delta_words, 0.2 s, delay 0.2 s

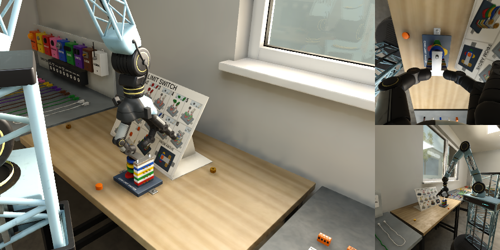R -134 506 886, 5 100 -2, 70 -2 72, 24, tips 0 -26 158, 30 124 158, 0 22 160, -30 121 160. Camera 636, 1 43 90, 100 -3 0

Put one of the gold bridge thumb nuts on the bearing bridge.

R right 66 up 60 near 24 tipaway 2 cw 25 tipleft 2 close 1t500501501i500502499m500500501r500504496
